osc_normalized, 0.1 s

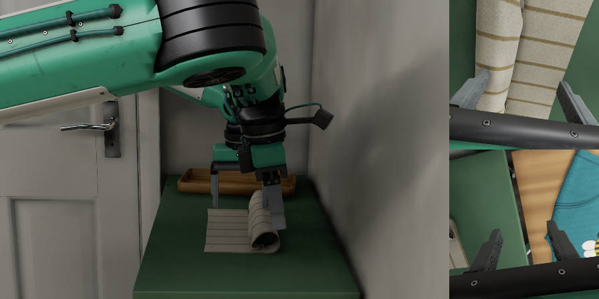R 644 -108 1006, 16 -6 -98, -34 -94 0, 60. L 700 201 921, 1 1 -100, -95 32 -1, 92. Base. Camera 265 -937 1332, 32 92 -24, 94 -33 1

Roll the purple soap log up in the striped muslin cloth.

[0.001, -0.002, -0.001, 0.000, 0.000, 0.000, -0.09, 0.001, -0.002, 0.000, 0.000, 0.000, 0.000, -0.67, 0.000, 0.000, 0.000]
